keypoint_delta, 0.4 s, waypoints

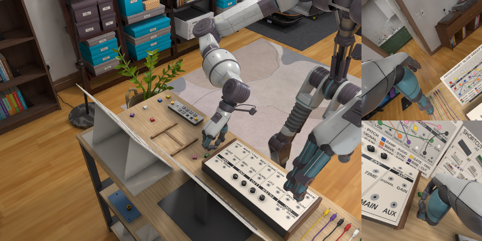R 127 909 871, 0 100 -1, -81 0 -58, 0, tips 24 42 133, 27 72 136, 9 54 82. L 263 453 369, 0 100 0, 86 0 52, 119, tips 22 14 152, 30 -130 154, 6 -130 154. Base. Camera 936, -1 66 75, 100 1 0

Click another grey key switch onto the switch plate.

R497495505496500498504500503t501507497i501494497m500503496 L500500500 B500501500
